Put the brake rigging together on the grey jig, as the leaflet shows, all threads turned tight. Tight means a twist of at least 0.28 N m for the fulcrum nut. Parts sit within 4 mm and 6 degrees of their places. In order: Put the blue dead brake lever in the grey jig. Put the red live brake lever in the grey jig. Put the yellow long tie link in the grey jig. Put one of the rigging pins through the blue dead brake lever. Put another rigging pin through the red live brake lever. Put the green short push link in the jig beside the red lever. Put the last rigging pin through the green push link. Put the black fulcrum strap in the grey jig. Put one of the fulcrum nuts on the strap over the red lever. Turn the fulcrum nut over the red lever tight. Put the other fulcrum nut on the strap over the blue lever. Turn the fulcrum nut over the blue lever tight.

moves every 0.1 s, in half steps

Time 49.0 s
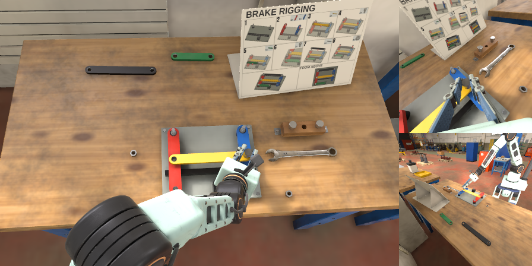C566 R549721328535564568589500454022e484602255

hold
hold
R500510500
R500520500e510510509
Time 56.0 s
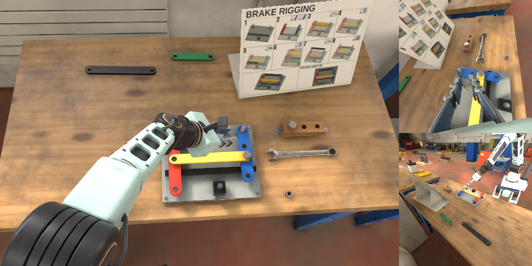C566 R529708335559574531547500412023e471596253

R398506471503514490500
R400508473504514488500
R397512474505514485500
R399512475506514483500
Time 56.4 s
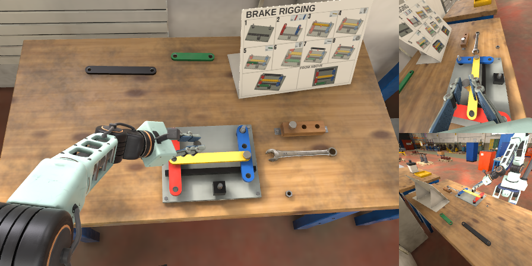C566 R507709330569566528538500407023e459594254

R404514476506514481500
R427522480505510483500
R450528486504506488500e476526541
R476520492502504495500
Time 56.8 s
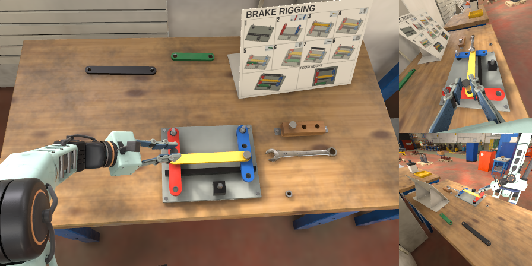C566 R492714326578557526532500405023e450599262

R495508498
hold
R500500500
hold
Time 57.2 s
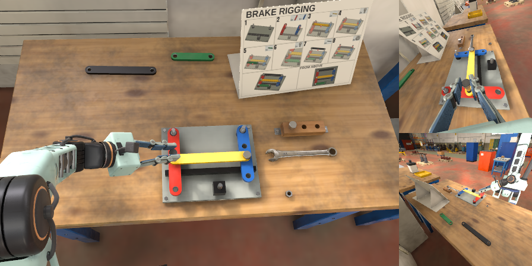C566 R492714326578557526531500405023e450600263

R501510502
R503520503
R501522502499500498500
R500518500
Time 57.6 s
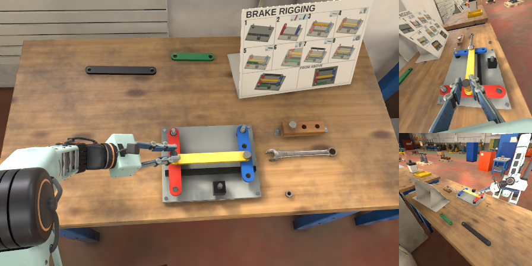C566 R493718326578557525531499405023e450602266

R500516500
R500516500
hold
R500502500
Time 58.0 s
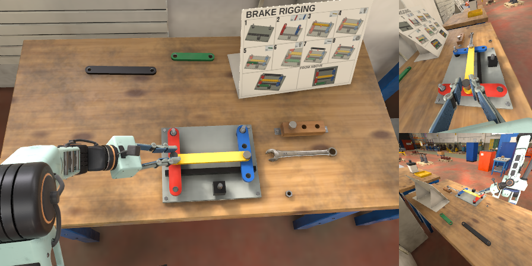C566 R493720326578557526531499405023e449604268

hold
hold
R500510500
R500520500
R498524501
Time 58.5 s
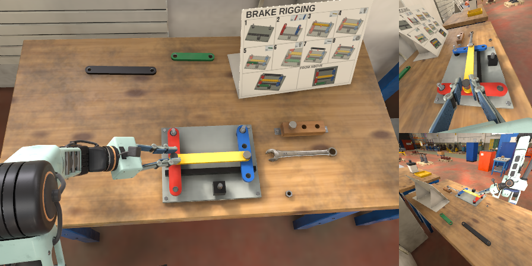C566 R493723326578557525531499405023e449605270

R498522501
R500514500
hold
hold
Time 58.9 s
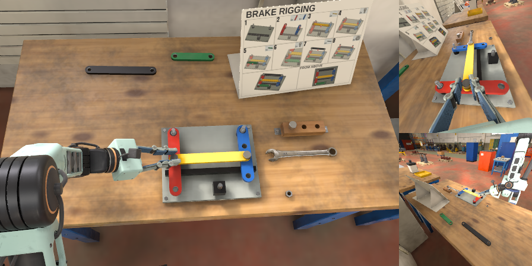C566 R493725326579556526531499405022e449607272

R499504498501500502518
hold
R500502500
hold
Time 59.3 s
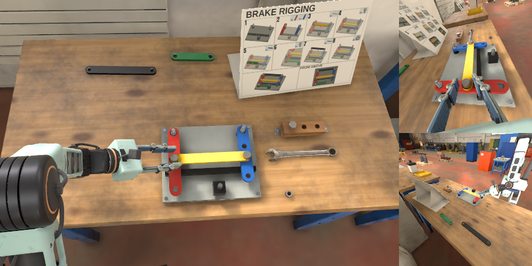C566 R493726326578557526531500405041e449607272

hold
hold
hold
hold
R501470508500498500505
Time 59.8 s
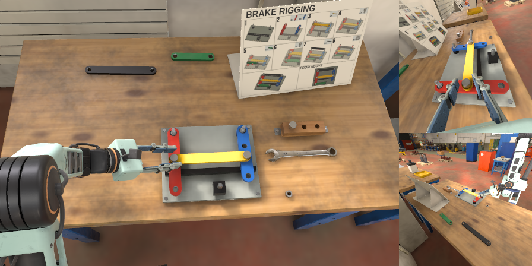C566 R493725326578557526532500405041e449607272

R502444523500496500521
R509454554500492500500
R515478588500488500529
R517494605499486498500
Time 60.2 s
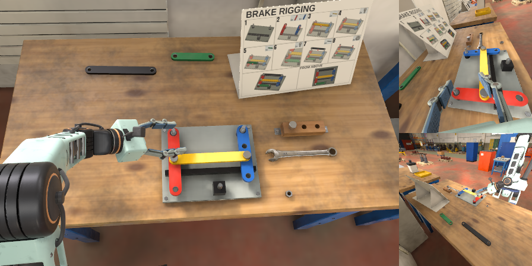C566 R495717341576557531538500407078e451604269

R515500605499484498512
R515502605502484499500e519534536
R518504606503484501500
R517508605502484499500
